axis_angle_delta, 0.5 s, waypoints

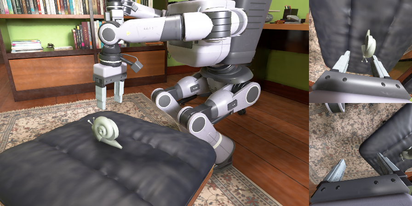R 450 -38 727, 0 0 -100, 0 100 0, 94. L 572 303 569, 7 -10 -99, 85 52 1, 63. Camera 701 935 806, -38 -85 -36, -91 41 0

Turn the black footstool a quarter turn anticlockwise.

right position: 0.0 0.0 0.0
left position: -10.1 -5.4 -1.8; rotation: 0.49 0.34 -0.80 4.9; gripper: 0.0
